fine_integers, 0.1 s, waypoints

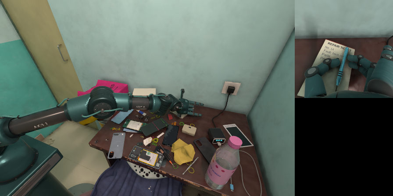R 704 -669 19, 71 -29 -64, -16 -96 25, 19, tips 0 -19 128, 35 99 132, 12 17 131, -12 19 131, -35 97 134. Camera -33 -712 621, 74 34 -58, 38 -92 -5
70431,-66902,1920,26082,-723,11390,1940,0,-1947,12832,3454,9934,13211,1152,1702,13056,-1151,1924,13092,-3455,9702,13407

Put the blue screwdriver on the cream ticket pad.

70440,-66895,2011,26080,-716,11391,2085,0,-2033,12888,3454,10160,13065,1151,1745,13059,-1152,1892,13094,-3455,9988,13159
